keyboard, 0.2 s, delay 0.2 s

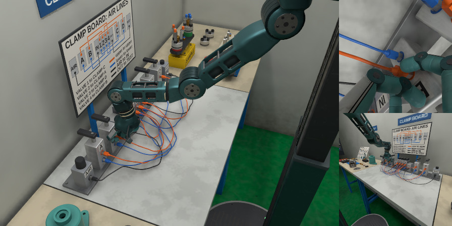R -197 895 910, -35 93 12, -88 -37 31, 24, tips 0 29 104, 14 8 136, -13 7 136. Base. Camera 973, 0 64 77, 100 0 0

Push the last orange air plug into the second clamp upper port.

> x15
